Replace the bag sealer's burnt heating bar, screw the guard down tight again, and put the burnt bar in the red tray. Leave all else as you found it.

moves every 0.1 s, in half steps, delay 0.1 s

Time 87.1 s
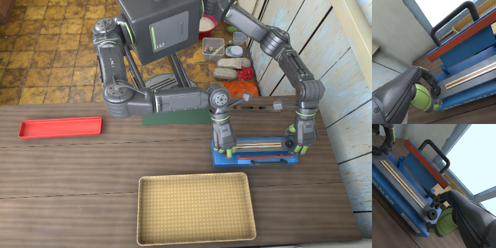C567 R538702312500600500532500405041t515519624i524574625m506576626r490540566l479539560e453646329 L601702314500600500481500598041t515481625i523425626m506426625r490460566l479461559e591674411

Rm500499499
hold
Rm500499500
hold
L493500509491500499500
L486502519484500498500
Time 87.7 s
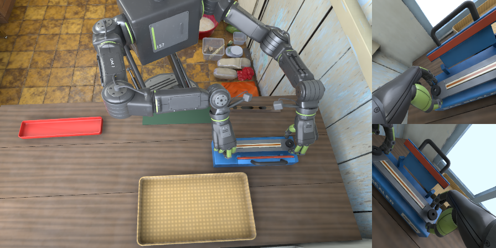C567 R538702312500600500532500405040t515519624i524574625m506574625r490540566l479539560e453646329 L600702315501600497482503598041t515481625i523425626m506426625r490460566l479461559e592675413

L481500516486500497500
R497498503498500501500 L475500508
R490500508490500497500 L468500513e506502510
R484500515483500494500 L469498525m500505499
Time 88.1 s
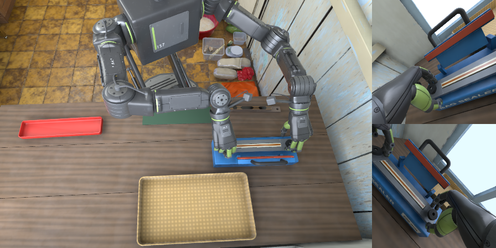C567 R538702313500600499532499405040t515519624i524574625m506574625r490540566l479539560e453646329 L597702317502600491481510598043t515481625i523425626m506421626r490460566l479461559e594678417

R477500511 L483498539m500507499
R474498506 L497498542m500511498
R470498510500500500500 L495500526m499512498
R471498524 L484502504i500504500m498512498
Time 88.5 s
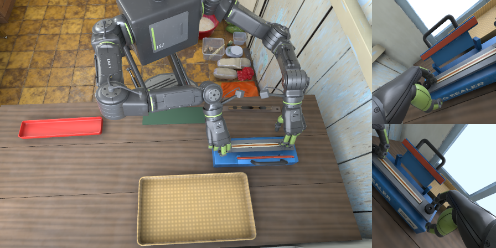C567 R533702314503600492531492405042t515519624i524577626m506574626r490540566l479539560e449646328 L593702323502600490483510598043t515481625i524423626m508423626r490460566l479461559e596679423

R482500537i499495500 L487502477m498508498
R500500543i499492499 L498502458i500502500m499501500
R521498541500498500500i500490499 L520502458i501500500m500496501
R539498534i501490499 L537500468503500501500i500499500m500494501
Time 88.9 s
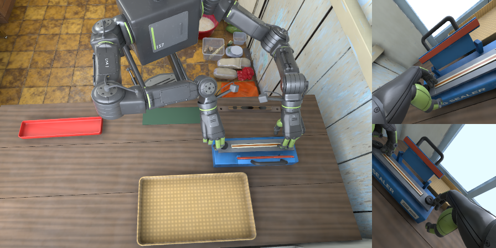C567 R530702320502600492530491405043t515519624i521579626m506574626r490540566l479539560e447645327 L591702317502600491482509598037t515481625i523428625m506431624r490460566l479461559e594679419

R552498527i504491499 L545498484510500503500
R553500513i504499500 L543496496516500502500
R546502492i502502500m501506501 L528496500512500502500i500499500
R534506471i501505501m502511503
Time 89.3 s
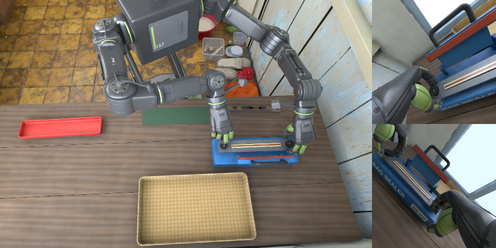C567 R539701324503600491531490405033t515519624i524569624m505565623r490540566l479539560e455645330 L600702315500600499482501598040t515481625i523426626m506426625r490460566l479461559e591674412

R512506459i500505501m502514504
R493506455m502516505
R492502462m500513503
R496500474503502501500i500501500
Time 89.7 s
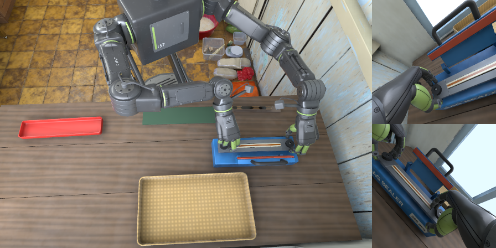C567 R542702317503600491532491406041t515519624i524573625m508578626r490540566l479539560e457646330 L601702315500600499482501598040t515481625i524426626m506427625r490460566l479461559e591673411

R489498483510500503500m499498499 L496498501m501499501
R476496484517494504500m499494499 L499498503500494500500
R478496487512466504500m499494499 L498498501502466499500m501498501
R487498494505436502500 L496500500503436501500m500499501
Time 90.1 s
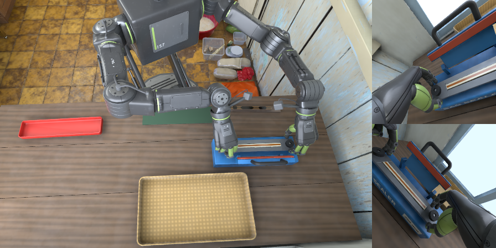C567 R539702313500600499536499407042t515519624i524574625m506577626r490540566l479539560e454646329 L601702315500600499477500597040t515481625i524426626m507426625r490460566l479461559e591673411

R496500500501422502500 L496500500500422500500
R498500501500420500500 L498500501500418500500
R498502501500418500500 L498500501500418500500e469484461
R498502501500424500500m501498499 L498500501500424500500
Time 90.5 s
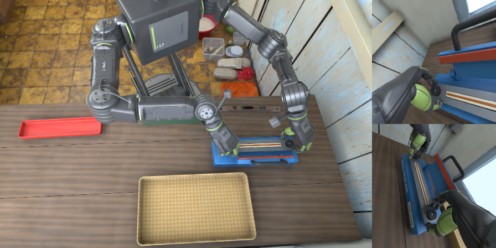C567 R538701312500600500585500447042t515519624i524574625m505576626r490540566l479539560e440650326 L600702314500600500423500564043t512483625i524425626m507425626r490460566l479461559e586672405

R500500504500452500500 L498498501500452500500t503498500
L497498499500482500500t506497500m499501499
R503500512500494500500m502497499 L498498501t509496500i500502500
Lt511495500
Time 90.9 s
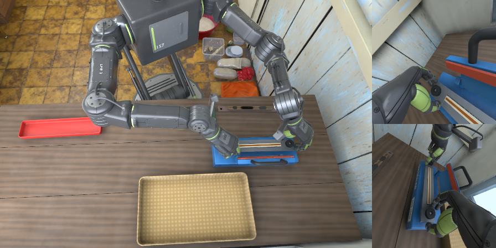C567 R538701311500600499594499465042t515519624i524575625m505576626r490540566l479539560e438652325 L601702315500600500411500546044t508484624i524425626m506426626r490460566l479461559e583671402

Rm502496499 Lt512494500
Rm500499500 Lt512494499
Rm499501501 Lt511494499
Ri500501501 Lt512493499
Rm500501500 L496496495i499500499
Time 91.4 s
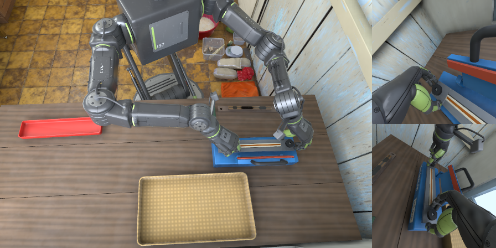C567 R538701313501600499594499467040t515519624i524573626m506574625r490540566l479539560e439652325 L601702315500600501411500546043t511484624i524426626m506426625r490460566l479461559e583671402

R498498501 L496492495t513492499
Ri500502500 Lt513491499
Lt513490499
Ri500503500 Lt514490499
Lt514489499i501500501
Lt515489499
Lt515488499
Ri501503500
Lt516488498
Lt516487498
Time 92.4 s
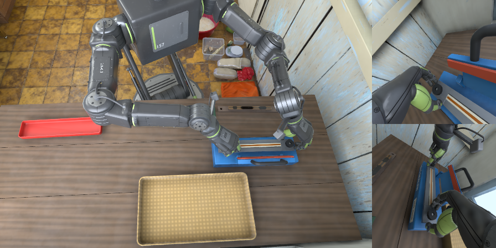C567 R538701313500600499594500467040t515519624i524574625m507574625r490540566l479539560e439652325 L601702316500600501412500547042t513483625i524426626m506426625r490460566l479461559e583671402

hold
L495492493t517486498
R500498500 L496492500t517486497
R500496500 L498490505
L498486501
L498482494t513487497
